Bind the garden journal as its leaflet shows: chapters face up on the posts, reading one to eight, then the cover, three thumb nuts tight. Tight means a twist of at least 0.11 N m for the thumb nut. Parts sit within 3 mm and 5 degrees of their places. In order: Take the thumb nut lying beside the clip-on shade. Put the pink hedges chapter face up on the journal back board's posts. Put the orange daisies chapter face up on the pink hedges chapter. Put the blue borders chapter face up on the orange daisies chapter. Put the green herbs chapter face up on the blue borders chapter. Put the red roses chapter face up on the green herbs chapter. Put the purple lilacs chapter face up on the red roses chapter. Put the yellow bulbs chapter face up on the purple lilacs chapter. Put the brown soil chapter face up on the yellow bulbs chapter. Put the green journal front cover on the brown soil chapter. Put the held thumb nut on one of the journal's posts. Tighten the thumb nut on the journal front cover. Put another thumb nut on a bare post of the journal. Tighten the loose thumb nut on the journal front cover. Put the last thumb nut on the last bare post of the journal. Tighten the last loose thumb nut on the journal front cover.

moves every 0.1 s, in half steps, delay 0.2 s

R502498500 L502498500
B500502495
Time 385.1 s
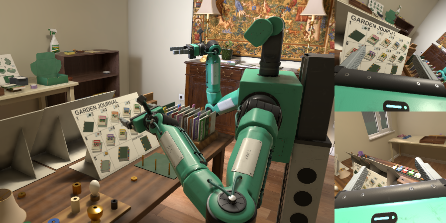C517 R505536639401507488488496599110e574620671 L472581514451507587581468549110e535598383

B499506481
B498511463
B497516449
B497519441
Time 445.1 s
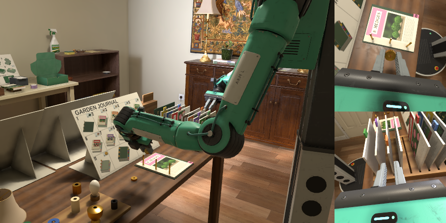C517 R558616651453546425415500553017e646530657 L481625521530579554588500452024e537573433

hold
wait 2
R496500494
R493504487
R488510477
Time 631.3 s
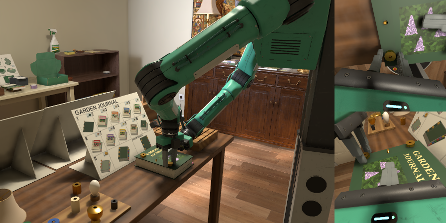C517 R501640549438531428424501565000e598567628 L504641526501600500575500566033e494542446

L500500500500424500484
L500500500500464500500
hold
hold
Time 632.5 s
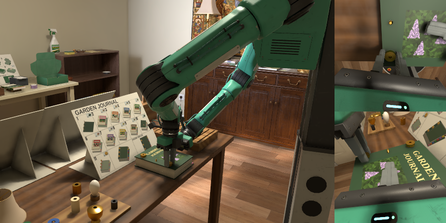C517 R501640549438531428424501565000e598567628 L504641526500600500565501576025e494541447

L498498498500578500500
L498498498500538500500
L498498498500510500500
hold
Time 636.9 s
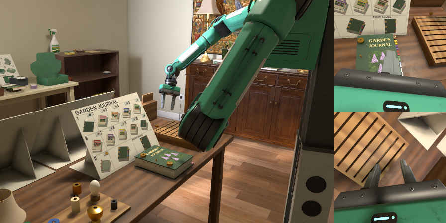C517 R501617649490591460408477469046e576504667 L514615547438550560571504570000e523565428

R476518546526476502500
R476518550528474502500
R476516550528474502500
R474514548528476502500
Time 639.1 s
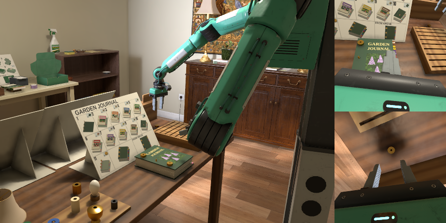C517 R488626676496600503433500426046e558509656 L515614547433543560567500575000e529568428

R502542496e496550496 L502544498e500542502
R500548498e495554492 L500548498e500542504
R502546496e494552494 L500546496e500542502
R502538496e496546498 L502540496e500542502
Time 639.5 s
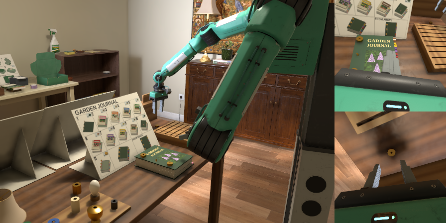C517 R488632676496600503433500426046e558515656 L515620547433543560567500575000e529574429

R502536500e498544498 L502540498e498542502
R502536498e496544498 L502540498e498542502
R500532498e498540500 L500532498e496540502
R500516498e500526502 L500518498e496530500
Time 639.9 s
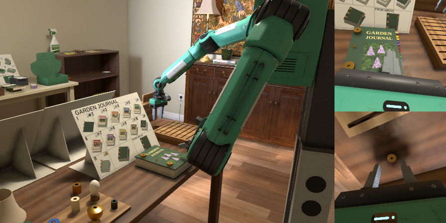C517 R488642676496600503433500426046e558525656 L515630547433543560567500575000e529583429

Le498512502
hold
hold
hold
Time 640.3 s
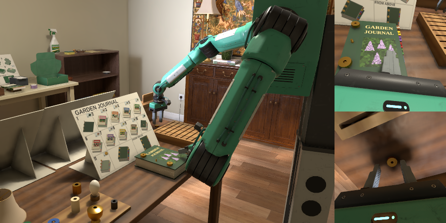C517 R488647676496600503433500426046e558530657 L515635547432543560567500575000e529589428

hold
R498506496498500498500
R498514494496500496500
R499522490496498496500
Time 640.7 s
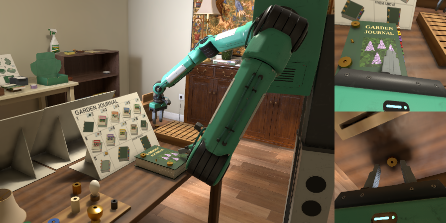C517 R488647676496600503433500426046e558530656 L515635547432543560567500575000e529589429

R499526492498498496500
R498520494498500498500
R500510498
R502502498
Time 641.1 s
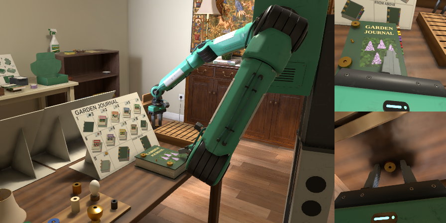C517 R487652675500600500433500426046e555536652 L515635547433543560567500575000e529589429

hold
hold
R500498498502500500460
R500498498500500500460
R500498498500500500460
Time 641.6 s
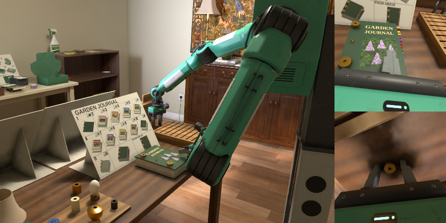C517 R487654675500600500433500426046e555538651 L515635547433543560567500575000e529589429

R502498498500500500476
hold
hold
R502492498
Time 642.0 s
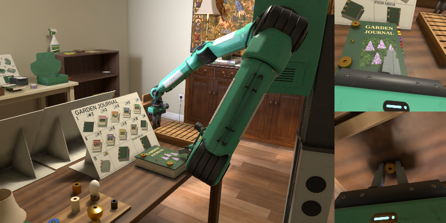C517 R487654675500600500433500426024e554538651 L515635547433543560567500575000e529589429

R502482498
R502466498
R502452496
R502450496
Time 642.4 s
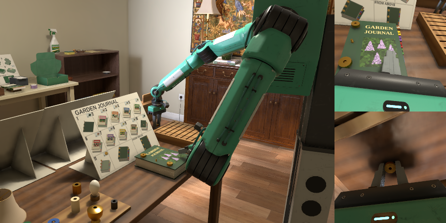C517 R487651675500600500433500426024e555537652 L515635547433543560567500575000e529589429

R502462498
R502476498
hold
hold
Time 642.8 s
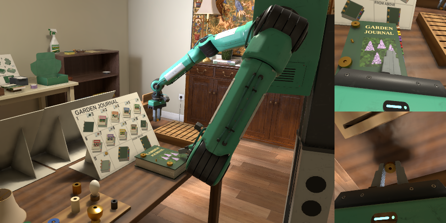C517 R487643675500600500433500426024e557529656 L515635547433543560567500575000e529589429

hold
R505486484500494500500
R508474469500488500500
R514458447500480500500e520468522
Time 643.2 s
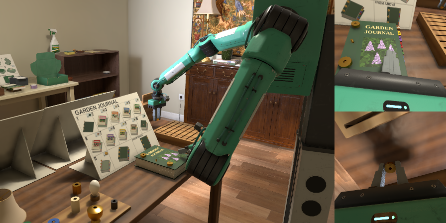C517 R487642674500600500433500425024e558528657 L515635547433543560567500575000e529589429

R518448425500472500500e524460524
R519450409500468500500
R520460401500466500500
R522476395500466500500
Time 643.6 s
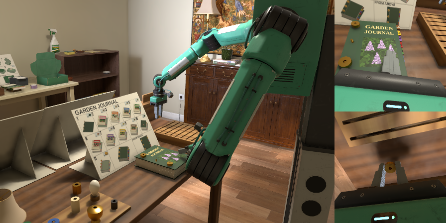C517 R490634662499600500447500415024e562521661 L515635547433543560567500575000e529589428

R522486393498466498500e496502498
R523492389498466498500e494508496
R523492389500466500500
R522492391500466500500
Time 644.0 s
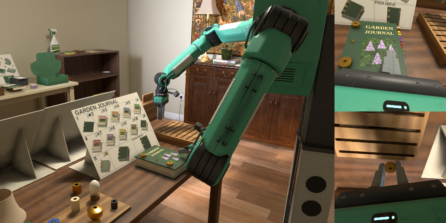C517 R493629642500600500468500405024e564516663 L515635547432543560567500575000e529589429

R521490387500464500500
R521492389500466500500
R520492391498466500500
R522492391498466500500
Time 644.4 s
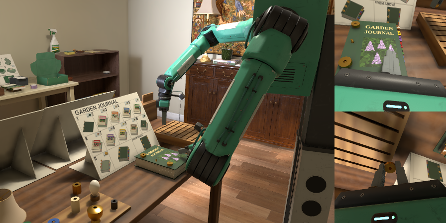C517 R498628616499600500497500400024e559516660 L515635547432543560567500575000e529589429

R522492391500466500500e447502460
R516494393500466500500 L502500498
R508498392500466500500 L502504498
R496504393500466500500 L504508498
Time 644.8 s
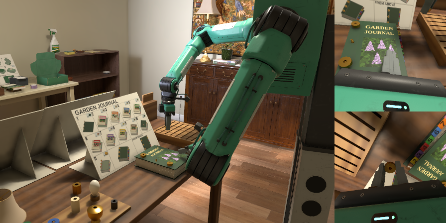C517 R502627592499600500523500403024e549517654 L515635547432543560567500575000e529589429

R484510394500466500500 L504510500502500500500
R476514396500466500500 L502508500
R474514396500466500500 L502506500
R474514396500466500500e445518411 L502502498
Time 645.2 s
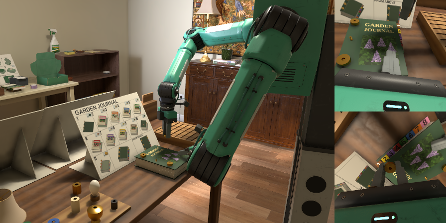C517 R500628569500600500547500412024e536520640 L515637547433542560567500575000e530590429

R472514396500466500500
R471516404498468502500
R471518409498470502500
R477516434500476502500
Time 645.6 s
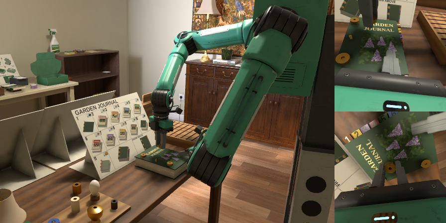C517 R494632546500600500568500427024e524525621 L515638547433542560567500575000e530590429

R483510459500484502500
R493504483
R498500496
R502498502500500500500
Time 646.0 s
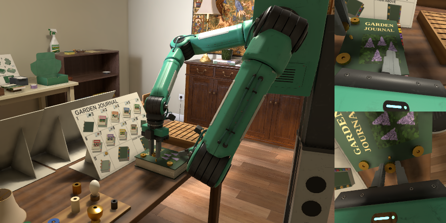C517 R489635533500600500579500438024e519529606 L515638547433542560567500575000e530590429

hold
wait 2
R502498502 L502498502
R502498504
hold
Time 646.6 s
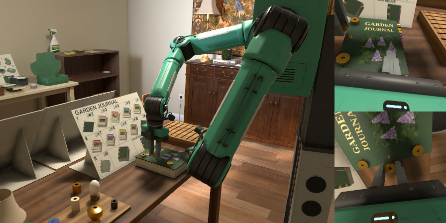C517 R489635533500600500579500438024e519530606 L515638547433542560567500575000e530590429

hold
hold
L502504500
L504512500
L504518502
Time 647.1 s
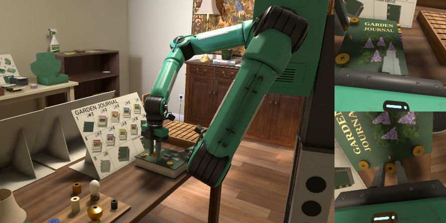C517 R489635534500600500579500438024e519530606 L515638547433542560567500575000e530590429

L502520500
L502524498
L502526496
hold
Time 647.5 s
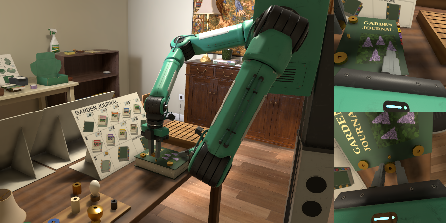C517 R489635534500600500579500438024e519530606 L515639548432541561567499575000e531591430

hold
hold
R506500506
R509504511 L500528494
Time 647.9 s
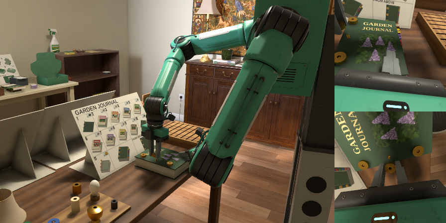C517 R489636534500600500579500438024e519530606 L515639548432539562567499574000e531591430

R509506513
R507508511
R506508506
R504508504
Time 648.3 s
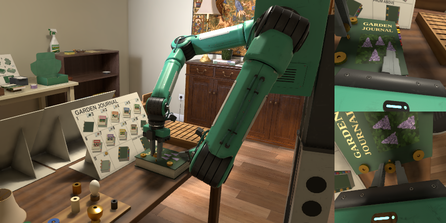C517 R490637536500600500579500438024e519530607 L515639548432539562567499574000e531591430

hold
hold
hold
hold
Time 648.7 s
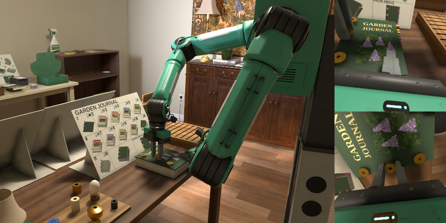C517 R491638536500600500579500438024e520531608 L515639548432539562567499574000e531591430

R500500500
R500502500500520500500
R500500500500558500500
R500500502500584500500
R502500502500590500500
R502500502500590500500
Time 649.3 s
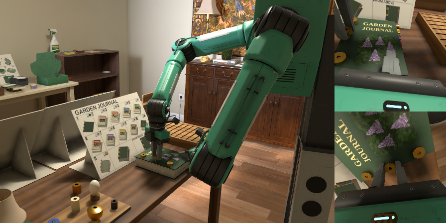C517 R491639536500600500558500418024e520532608 L515639548432539562567499574000e531591430

R500500500500590500500
R500502500500592500500
R500500500500592500500
R502500502500592500500
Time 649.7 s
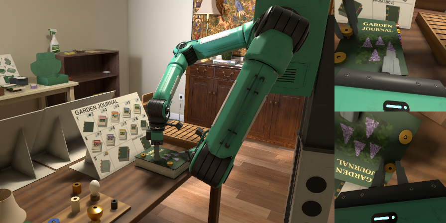C517 R491639536500600500493500400024e522537610 L515639548432539562567499574000e531591430

R500500502500592500500
R502502500500592500500
R500500500500592500500
R500500500500590500500
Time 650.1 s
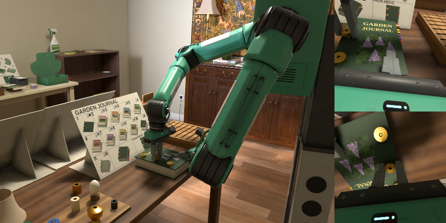C517 R491639536500600500430500428024e525542612 L515639548432539562567499574000e531591430

R500500500500590500500
R502502502500592500500
R500502502500592500500
R502502500500590500500
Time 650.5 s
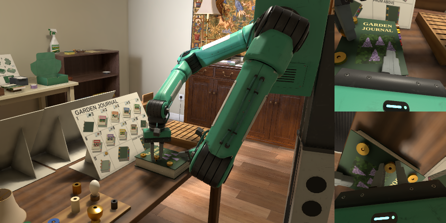C517 R491639536500600500401500489024e528547613 L515639548432539562567499574000e531591430

R502502500500592500500
R502502500500592500500
R502502502500592500500
R502502502500592500500
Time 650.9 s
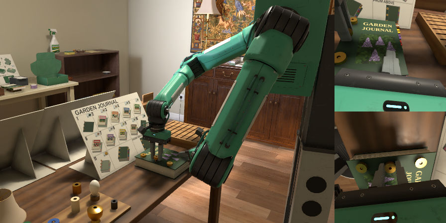C517 R491640536500600500417500555024e532553614 L515639548432539562567499574000e531591430

R502504502500592498500
R502504502502592498500
R502502500502592500500
R502504500500592500500
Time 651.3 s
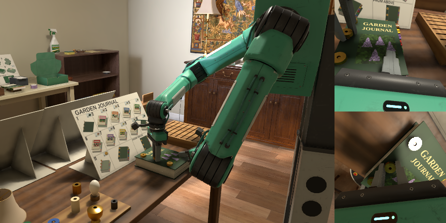C517 R491640536500600500472501596024e536559614 L515639548432539562567499574000e531591430

R502504500500592500500 L503528492492498495500
R502502502500590498500
R502502500500590498500
R502504500500592500500
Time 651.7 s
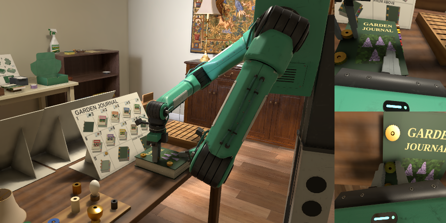C517 R491641536500600500532500595024e541566612 L515639548431538562567499575000e531591430

R502504500500592500500
R502506500500592498500
R502506500500590498500
R502506500500590500500
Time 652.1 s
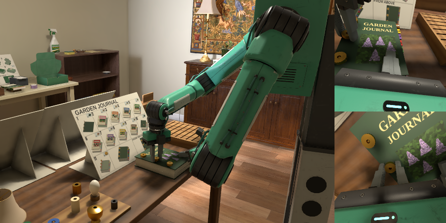C517 R491641536500600500590500545024e546573610 L515639548431538561566500575000e531591430

R502508500500592500500
R502508500500586498500
R502508500498552498500
R502508500498518500500
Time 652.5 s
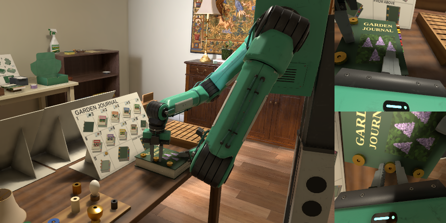C517 R491641536500600500597500477024e552580606 L515639548431538561566500575000e531591430

hold
hold
R500506500
R500504500500498500514
R500502500500498500509
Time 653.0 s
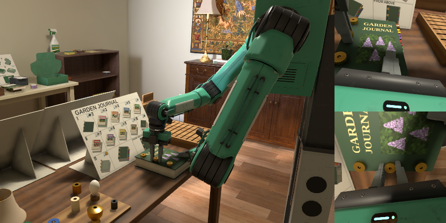C517 R491641536500600499593500462024e554582604 L515639548431538561566500575000e531591430

hold
R500498500500500500500
R500498500500492500500
R500500500500454500500
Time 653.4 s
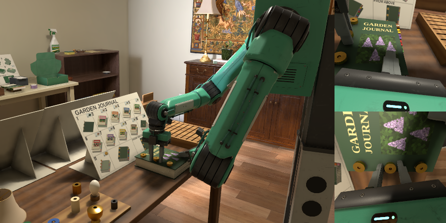C517 R491642536500600500593500463033e554582604 L515639548431538561566500575000e531591430

R500500500500416500500
R500500502500398500500
R502500502500394500500
R502500500500394500500
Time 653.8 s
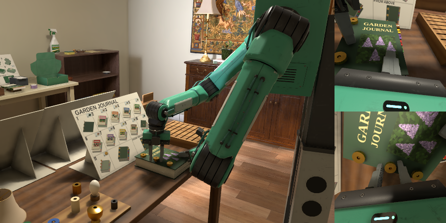C517 R491642536500600500600500505033e551579606 L515639548431538561566500575000e531591430

R502498500500392500500
R500498502500394500500
R500500502498394500500
R500500500498394500500
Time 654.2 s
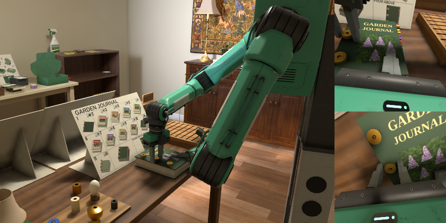C517 R491642536500600500565500576033e545571610 L515639548431538561566500575000e531591430

R502498500500394500500
R502498500500394500500
R500500502500394500500
R500500502500392500500
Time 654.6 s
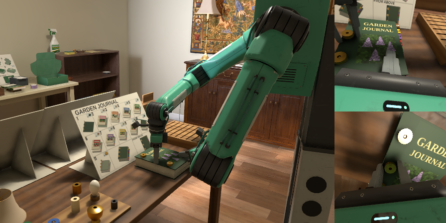C517 R491642536500600500501500600033e539564612 L515639548431538561566500575000e531591430

R500500502500392500500
R500498500498394500500
R502498500498394500500
R502500500500394500500
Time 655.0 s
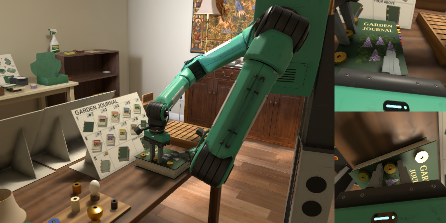C517 R491642536500600501422499562033e534557613 L515639548431538561566500575000e531591430

R500500500500394500500
R500500500500394500500
R500500502500394500500
R500498502500394500500
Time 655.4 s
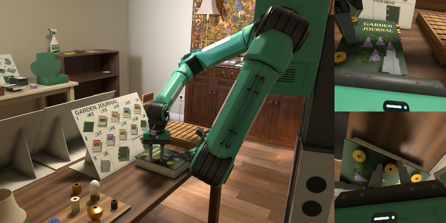C517 R491642536500600500400500497033e529550612 L515639548431538561566500575000e531591430

R502498502500392500500
R502500500500394500500
R500500500500392500500
R500500502500394500500
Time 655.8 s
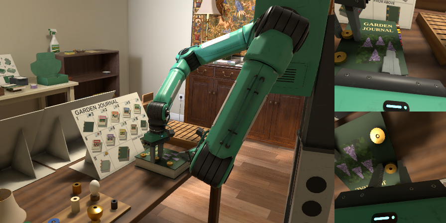C517 R491642536499600501433500426033e526544611 L515639548431538561566500575000e531591430

R500498502500394500500
R502498500500392498500
R502498500500394500500
R500500500500394500500
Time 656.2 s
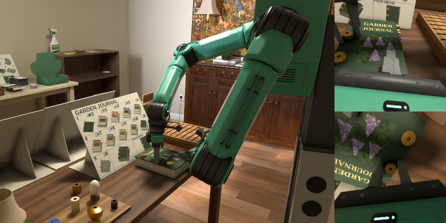C517 R491642536499600500518500402033e523539609 L515639548431538561566500575000e531591430

R500500502500400500500
R500500502500438500500
hold
hold
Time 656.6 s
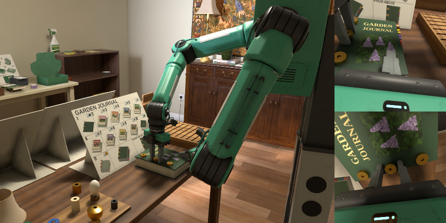C517 R491642536500600500576500435033e520534607 L515639548431538561566500575000e531591430

R502500500500500500484
hold
hold
hold
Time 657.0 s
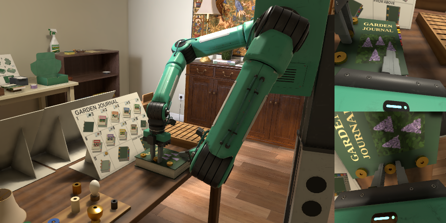C517 R491642536500600500582500443024e520534607 L515639548431538561566500575000e531591430

R502500500500508500492
R502500500500546500500
R500500500500586500500
R500500500500604500500e508516505
R500498502500606500500
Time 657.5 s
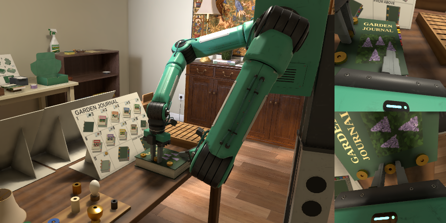C517 R491642536500600500578500437024e521534607 L515639548431538561566500575000e531591430

R500498502500606500500
R500498502500608500500
R500498502500608500500
R500498502500606500500
